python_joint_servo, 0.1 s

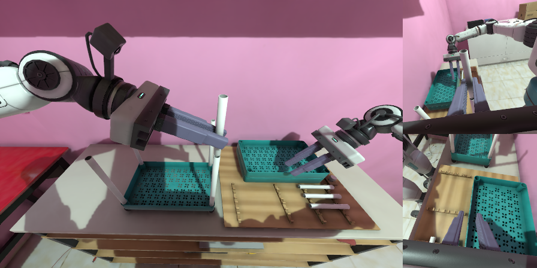R joints 86 73 -92 87 -56 77 -81, 454 -331 112, 1 57 -82, 100 -1 0, 30. L joints 101 53 -83 124 131 -38 151, 351 -34 347, -1 -91 -42, -100 1 1, 13. Torso joints 299. Base. Head 0 40. Camera 155 0 519, 77 0 -64, 0 -100 0
right.servo_j([1.499, 1.279, -1.606, 1.525, -0.981, 1.335, -1.418])
right.gripper.move(0.030)
left.servo_j([1.759, 0.924, -1.452, 2.168, 2.291, -0.664, 2.630])
left.gripper.move(0.013)
torso.move(0.299)
base.move(0.000, 0.000, 0.000)
head.move(0.001, 0.691)

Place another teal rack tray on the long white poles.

right.servo_j([1.491, 1.279, -1.607, 1.525, -0.982, 1.327, -1.421])
left.servo_j([1.757, 0.924, -1.453, 2.169, 2.289, -0.663, 2.629])
left.gripper.move(0.000)
